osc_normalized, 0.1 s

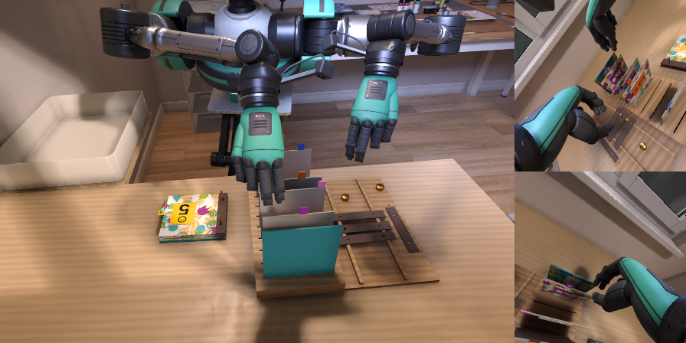R 615 126 215, 5 6 -100, 100 5 5, 10, tips 15 35 124, 24 60 125, 6 60 126, -10 40 66, -21 40 59. L 474 280 210, -2 3 -100, -97 25 3, 27, tips 15 -26 124, 24 -67 126, 7 -68 125, -10 -40 66, -22 -39 59. Base. Camera 990 154 570, -76 -11 -64, -12 99 -3

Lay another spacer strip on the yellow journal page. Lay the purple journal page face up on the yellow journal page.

[-0.014, 0.067, -0.046, -0.021, -0.037, 0.056, 0.79, 0.000, 0.000, 0.000, 0.000, 0.000, 0.000, 0.000, 0.000, 0.000, 0.000, 0.000, 0.000, 0.000, 0.000, 0.000, -0.009, 0.056, -0.077, -0.003, -0.007, 0.105, 0.44, 0.000, 0.000, 0.000, 0.000, 0.000, 0.000, 0.000, 0.000, 0.000, 0.000, 0.000, 0.000, 0.000, 0.000, 0.000, 0.000, 0.000, 0.000]
